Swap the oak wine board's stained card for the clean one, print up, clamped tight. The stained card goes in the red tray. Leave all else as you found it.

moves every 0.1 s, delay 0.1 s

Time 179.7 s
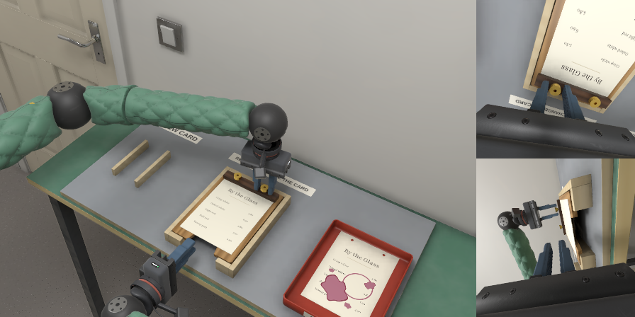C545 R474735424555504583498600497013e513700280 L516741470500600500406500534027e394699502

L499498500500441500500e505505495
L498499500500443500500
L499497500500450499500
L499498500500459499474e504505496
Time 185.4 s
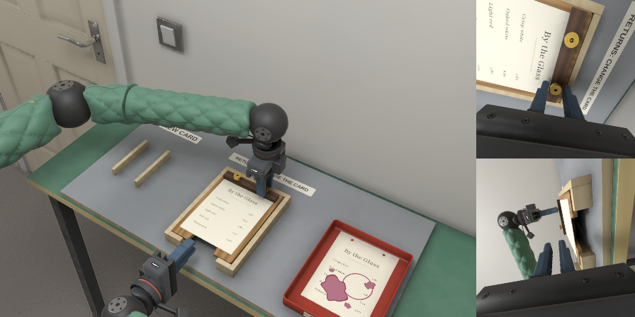C545 R474735424555504583498600497013e513700280 L516741470500600500552500585027e394698502

L499498500500441500500
L498498500500441500500
L498499499500441500500e506506495
L499499500500440500500
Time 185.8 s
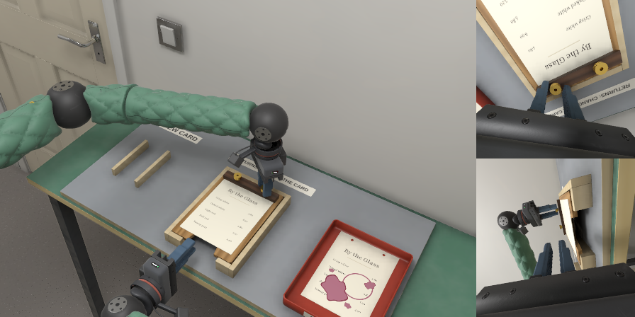C545 R474735424555504583498600497013e513699280 L516741470500600500463500593027e394699502

L499498500500441499500e507505495
L498498500500441499500
L498498500500440500500e506504495
L498499500500441500500
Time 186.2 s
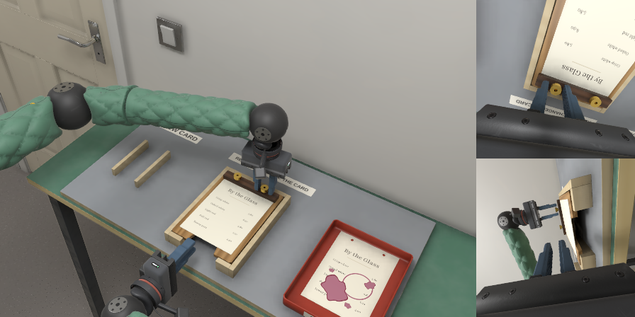C545 R474735424555504583498600497013e513700280 L516741470500600500406500534027e394700502

L499498500500440500500e505505495
L499499500500442500500
L499498500500449500500e505505495
L498499500500460499500
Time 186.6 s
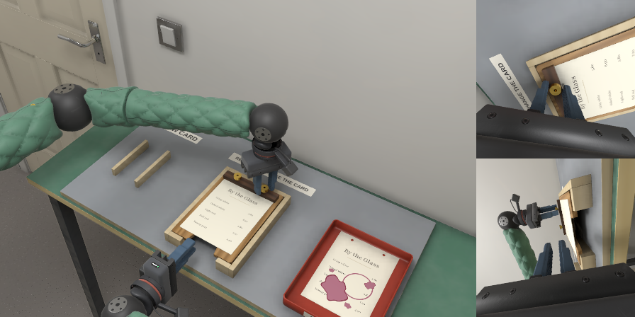C545 R474735424555504583498600497013e513699280 L516741470500600500412500453027e394701502

L498498500500477499500
L498498500500490500500
L499498500
L499499500500500500474
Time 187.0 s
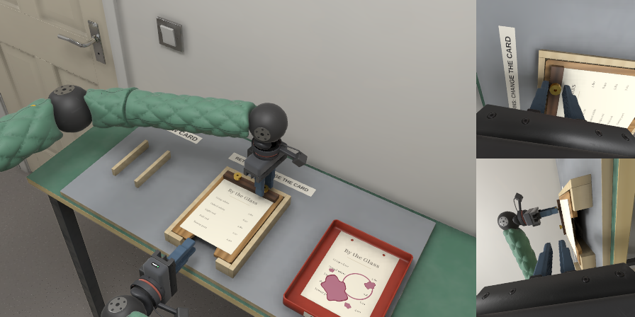C545 R474735424555504583498600497013e513700280 L516741470500600500435500424027e394701502

hold
hold
hold
L498498500500503500500
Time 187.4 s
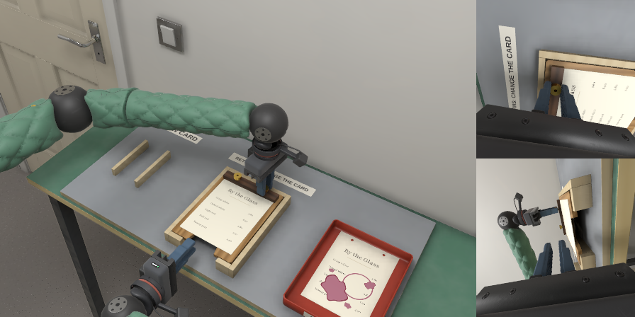C545 R474735424555504583498600497013e513700280 L516741470500600500436500424019e394701502

L498498500500515500500
L498498500500530500500e504501496
L498498500500544500500
L498498500500554500500e505497496
